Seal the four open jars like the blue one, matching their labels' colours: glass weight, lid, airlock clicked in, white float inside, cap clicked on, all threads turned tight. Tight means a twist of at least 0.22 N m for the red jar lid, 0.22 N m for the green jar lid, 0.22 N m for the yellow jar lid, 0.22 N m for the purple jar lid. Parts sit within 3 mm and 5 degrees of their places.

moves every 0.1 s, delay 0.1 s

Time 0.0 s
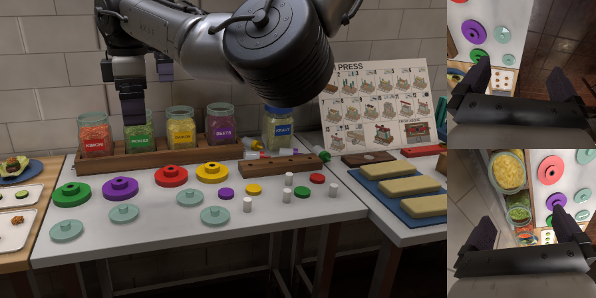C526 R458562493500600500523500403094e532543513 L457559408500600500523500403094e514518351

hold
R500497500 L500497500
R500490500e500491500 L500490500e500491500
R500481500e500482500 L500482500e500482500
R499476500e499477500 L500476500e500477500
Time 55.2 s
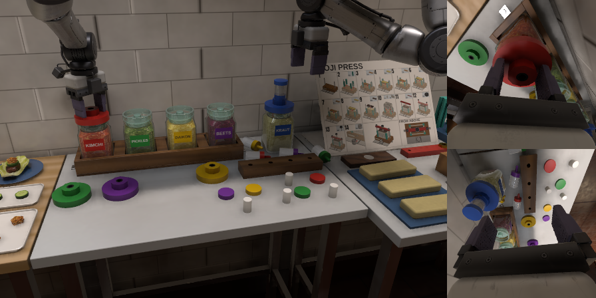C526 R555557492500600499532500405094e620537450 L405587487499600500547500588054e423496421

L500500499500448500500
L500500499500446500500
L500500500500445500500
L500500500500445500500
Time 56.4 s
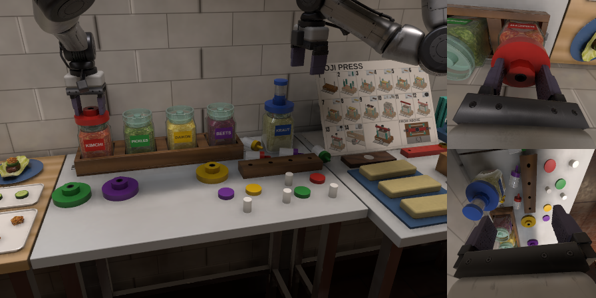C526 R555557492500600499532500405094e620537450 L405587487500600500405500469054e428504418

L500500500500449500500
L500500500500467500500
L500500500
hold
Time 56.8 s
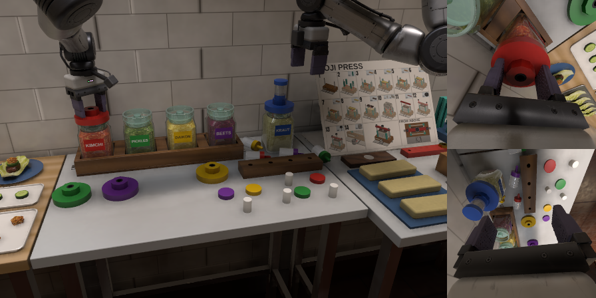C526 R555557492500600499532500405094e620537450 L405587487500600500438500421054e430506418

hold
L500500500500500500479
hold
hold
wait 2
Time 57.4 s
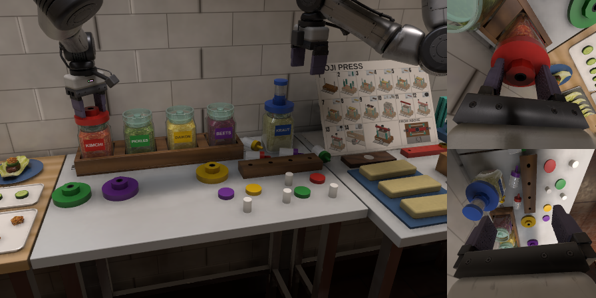C526 R555557492500600499532500405094e620537450 L405587487500600500438500421052e430506418

hold
hold
hold
L500500499499503500500
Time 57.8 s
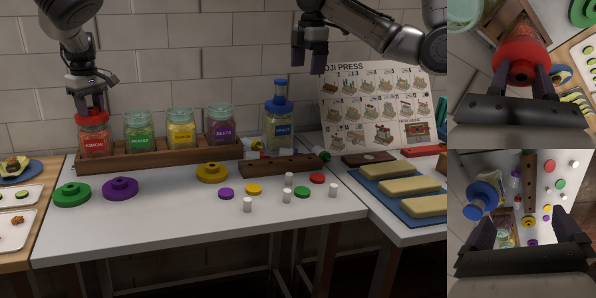C526 R555557492500600499532500405094e620537450 L405587487500600500438500421040e430506418

L500500499499518500504
L500500499500535500500
L500500499500547500500
L500500499499553500500
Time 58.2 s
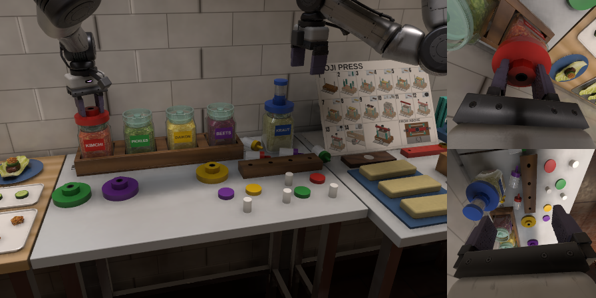C526 R555557492500600499532500405094e620537450 L405587487500600500411500455040e428504418

L500500499500555500500
L500500499500555500500
L500500499500555501500
L500500499500555500500e493491503
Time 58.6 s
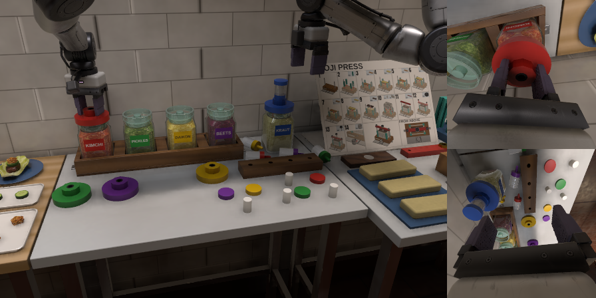C526 R555557492500600499532500405094e620537450 L405587487500600500406500533040e426502419

L500500499500555500500
L500500500500555501500
L500500499500555500500
L500500500500555500500
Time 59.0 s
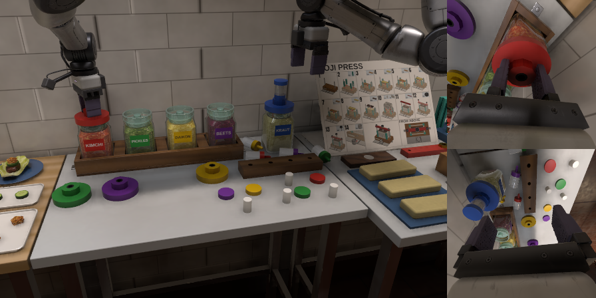C526 R555557492500600499532500405094e620537450 L405587487500600500458500591040e424499420

L500500499500555500500
L500500499500555500500
L500500499501556500500
L500500499501552500500
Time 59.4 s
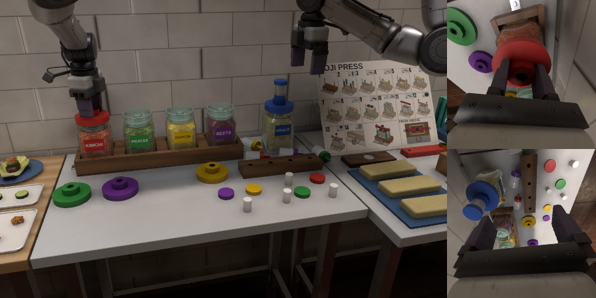C526 R555557492500600499532500405094e620537450 L405588487500600500537500593040e423497421

L500500500500533500500
L500500500500512500500
hold
hold
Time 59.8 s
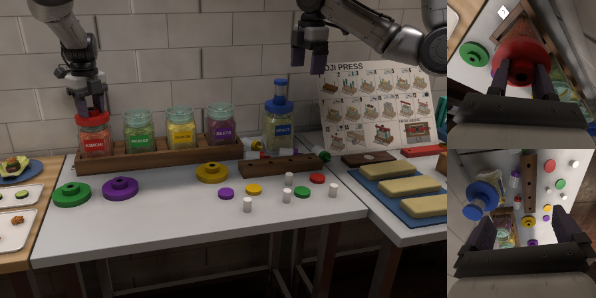C526 R555557492500600499532500405094e620537450 L405588487500600500562500578040e423496422

L500500499500500500514
hold
hold
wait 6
L500499501
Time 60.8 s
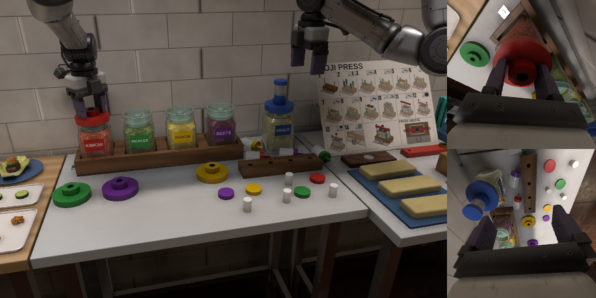C526 R555557492500600499532500405094e620537450 L405588487500600500562501579054e423496421

L500499501501497500500
L500500501501482500500
L500501500500465500500
L500501500500453500500
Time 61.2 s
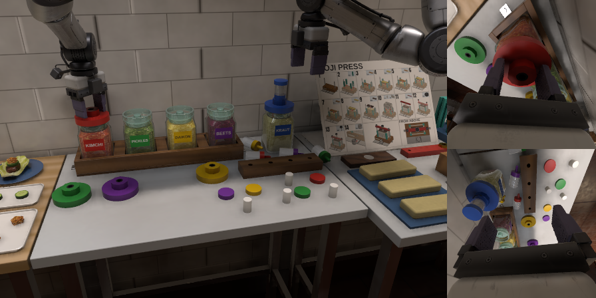C526 R555557492500600499532500405094e620537450 L405588487500600500540500592054e423497421

L500500500500447500500e502502499
L500499500500445500500
L499500500500444500500
L500501500500444500500
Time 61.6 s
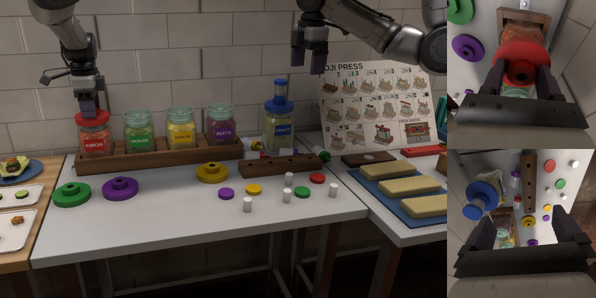C526 R555557492500600499532500405094e620537450 L405588487499600500463500593054e424498420

L500500500500444500500
L501500500500445500500
L500500500500445500500
L500500500500445500500
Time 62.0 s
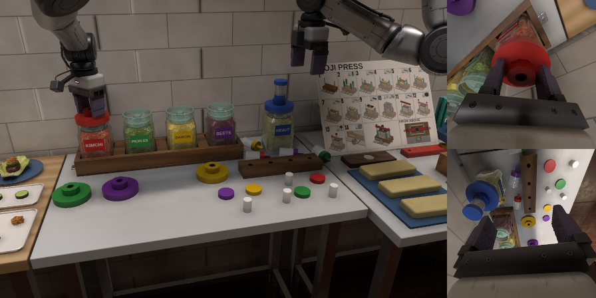C526 R555557492500600499532500405094e620537450 L405588487500600499407500537054e426501419

L500499500500448500500
L500500500500467500500
L500500500500488500500
L500500500500498500500
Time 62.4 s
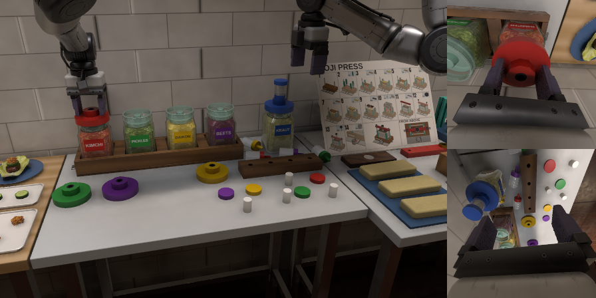C526 R555557492500600499532500405094e620537450 L405588487500600499401500488054e427503419

L500500500
L500500500500500500479
hold
hold
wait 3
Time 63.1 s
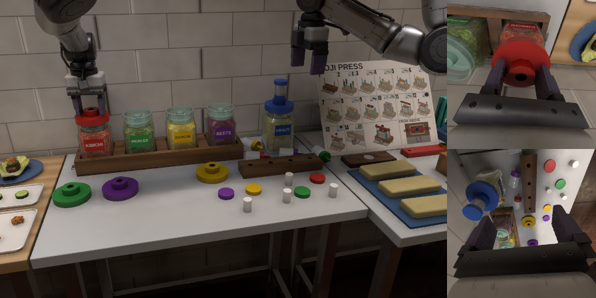C526 R555557492500600499532500405094e620537450 L405587487500600499401500488042e427503419

hold
hold
L499500500500503500500
L499500500500517500504
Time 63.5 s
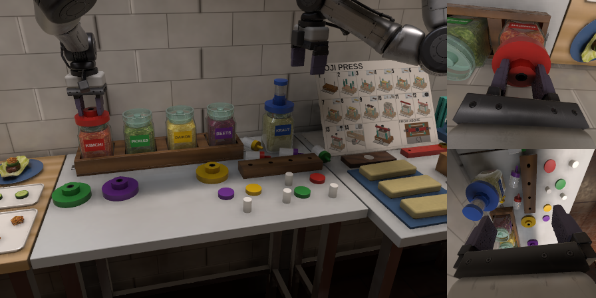C526 R555557492500600499532500405094e620537450 L405587487500600499401500489040e427503419

L499500500500533500500
L499500500500545500500
L499500500500550500500
L500500500500552500500e494492503
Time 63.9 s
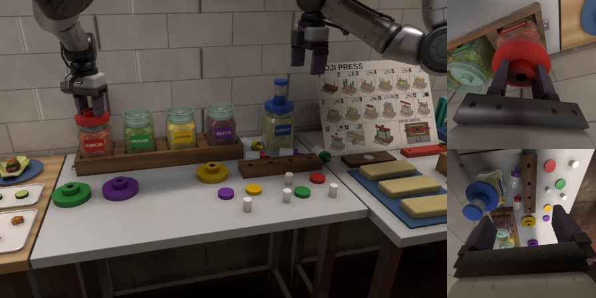C526 R555557492500600499532500405094e620537450 L405588487500600500412500547040e426501419

L500501500500552500500
L500501500500552500500
L500500500500552500500
L500501500500553500500
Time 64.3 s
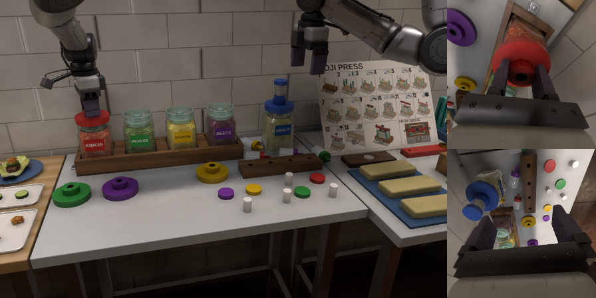C526 R555557492500600499532500405094e620537450 L405588487500600500468500595040e424498421

L500501500500551500500
L500500500500541500500
L500500500500530500500
L500500499500518500500
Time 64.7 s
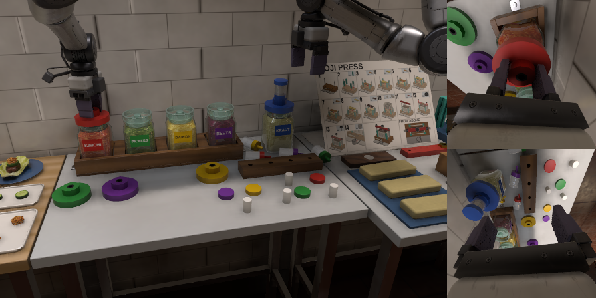C526 R555557492500600499532500405094e620537450 L405588487500600500524500597042e423497421

L501500499500509500490
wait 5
L501500499500503500513
hold
hold
hold
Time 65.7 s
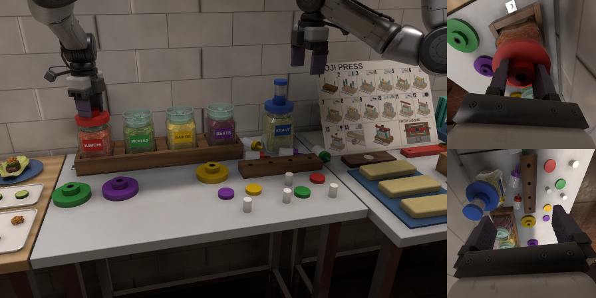C526 R555557492500600499532500405094e620537450 L405588487500600500529500596042e423497421

hold
hold
hold
hold
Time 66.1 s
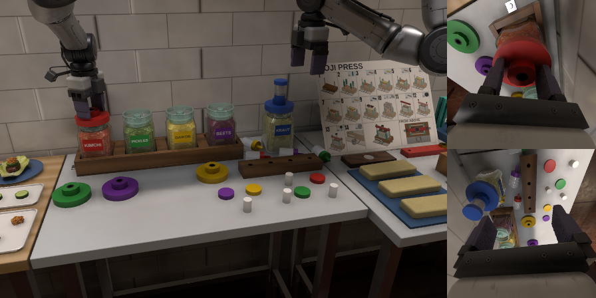C526 R555557492500600499532500405094e620537450 L405588487500600500532500595055e423497421

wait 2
L500490500
L499479497
L497476480
L496483461500498500500
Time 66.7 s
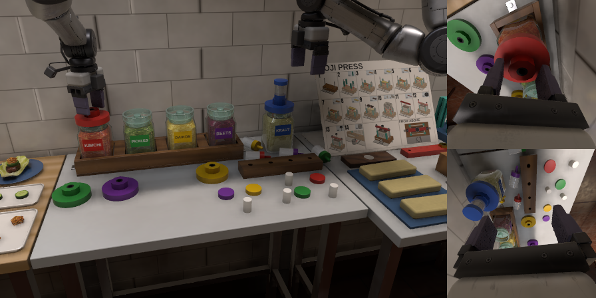C526 R555557492500600499532500405094e620537450 L405582486499600501532500595055e421492416

L496499449500489499500
L496514450500478499500
L497521458500466500500
L498521466500458500500
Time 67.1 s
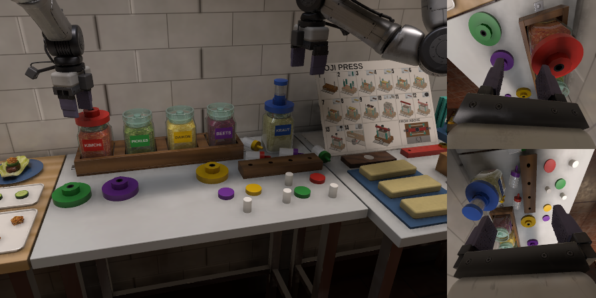C526 R555557492500600499532499405094e620537450 L403583466500600500510500600055e421485405

L498520473500455500500
L498520476500455500500
L498520479500455500500e504506497
L498521480500454500500e504507499
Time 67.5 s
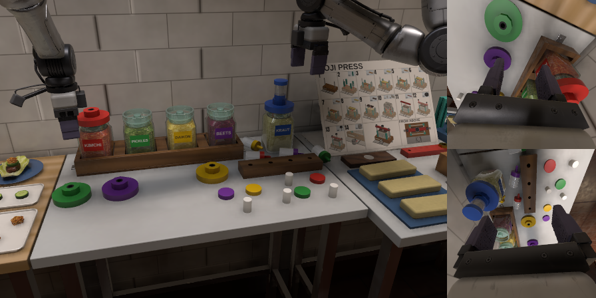C526 R555557492500600499532500405094e620537450 L402592455500600500447499585055e423487401

L498523481500454500500
L499525482500455499500
L499528484500455500500
L499530486500456500500
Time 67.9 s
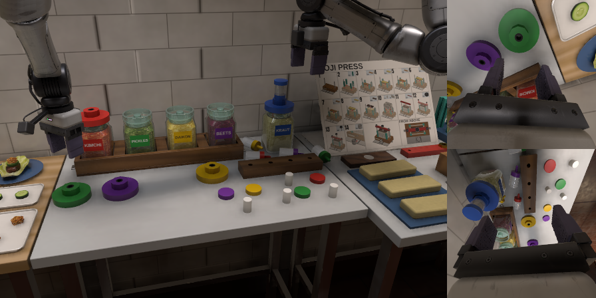C526 R555557492500600499532500405094e620537450 L401602447500600500406500534055e426494401

L500528490500464500500
L500524494500474500500
L500514498500486500500
hold
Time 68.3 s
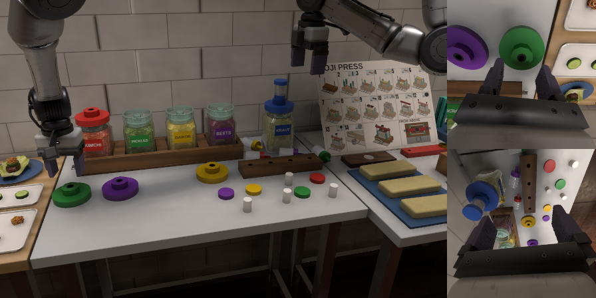C526 R555557492500600499532500405094e620537450 L401613443500600500401500487055e431502404

hold
L499499500
hold
hold
L500508500
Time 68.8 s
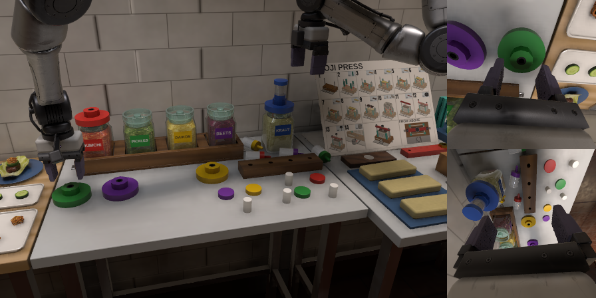C526 R555557492500600499532500405094e620537450 L401613443500600500401500485055e431502404

L500516500
L501521501
L500520501
L500516500
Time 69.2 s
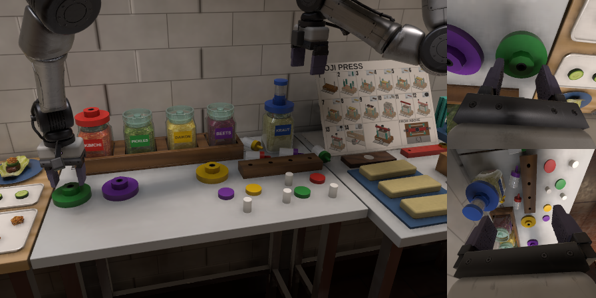C526 R555557492500600499532500405094e620537450 L401620443500600500401500485055e434509408

L500510500
L500505500
hold
hold
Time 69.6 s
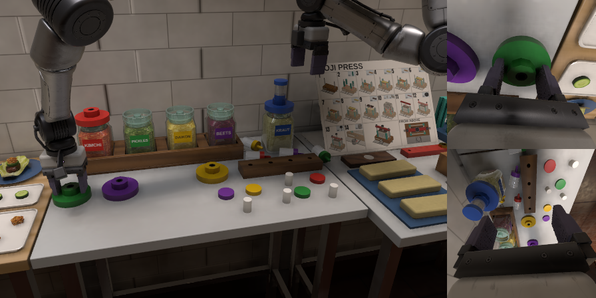C526 R555557492500600499532500405094e620537450 L401624443500600500401500485055e436511410

hold
L500500499500500500479
hold
hold
hold
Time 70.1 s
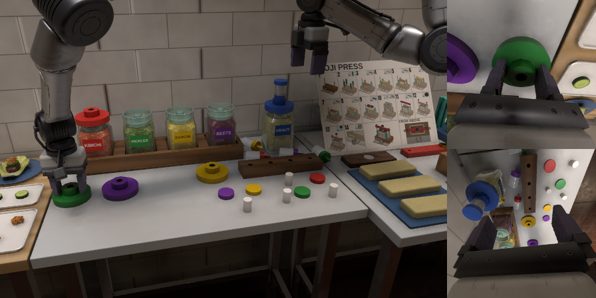C526 R555557492500600499532500405094e620537450 L401624443500600500401500485042e436511410

hold
hold
L500496500
L500488500500500500490
L502475502500493500500
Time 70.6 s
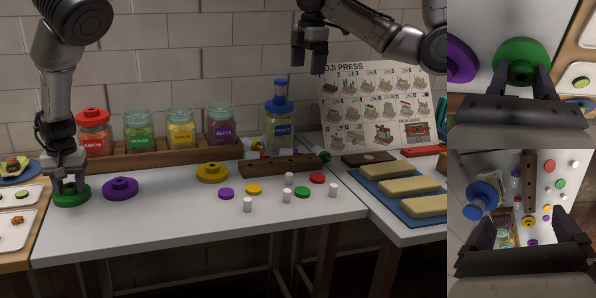C526 R556557492500600499532500405094e620537450 L401623443500600500401500486042e435509409

L506459506500481500500
L512451512501470501500
L518451518501464501500
L523456522502460500500
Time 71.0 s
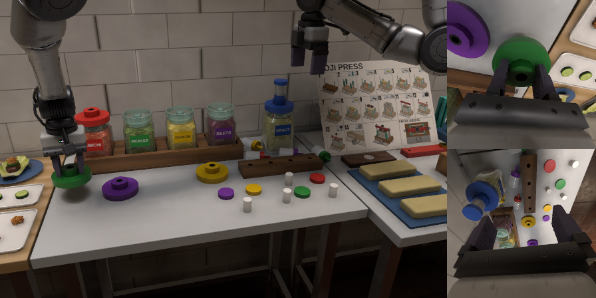C526 R555557492500600499532500405094e620537450 L404606446498600501410499456042e428495399

L525462524502459499500
L525466526502459500500
L526470527502459500500e496492499
L525472528503459500500
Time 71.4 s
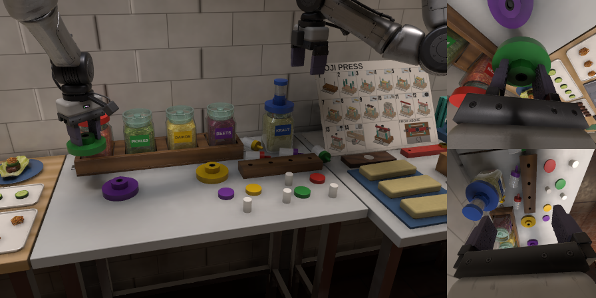C526 R555557492500600499532499405094e620537450 L415590456497600502450500413042e426488396

L525474530503459499500
L526477532503459499500
L527481535503459499500
L527485540503459499500
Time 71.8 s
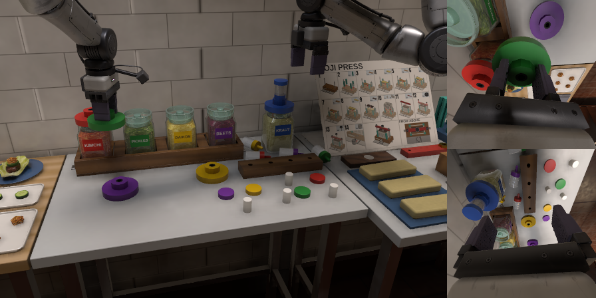C526 R555557492500600499532500405094e620537450 L426579469496600504507504400042e427492398

L526491547503459499500
L520501547503463499500
L512512543502470499500
L504517530502480500500
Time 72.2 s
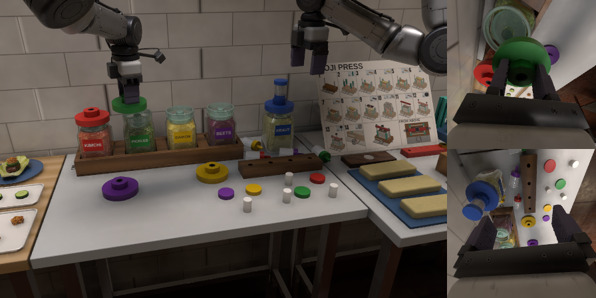C526 R555557492500600500532500405094e620537450 L435577488495600505559507420042e434510409

L501516514502491501500
L500512502502498502500
L500509498
L499506501
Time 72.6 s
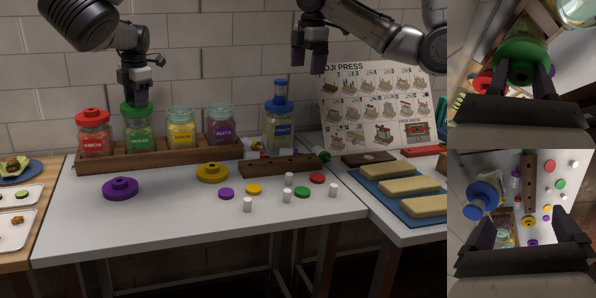C526 R555557492500600499532500405094e620537450 L436583493493599507569510428042e438515412

L497503503499500499500
L496501503497500497500
L497502502494500494500
L498504501494500495500
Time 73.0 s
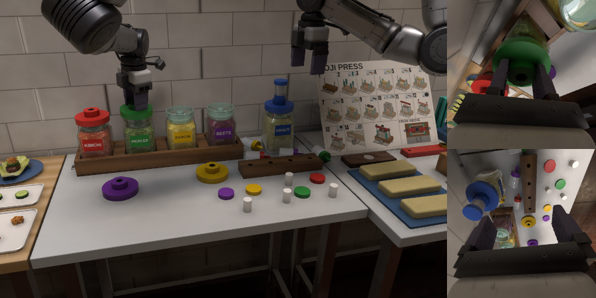C526 R556557492500600499532500405094e620537450 L435585494496600504569506428042e438515415

L499505500
L500505498499500500500
hold
hold
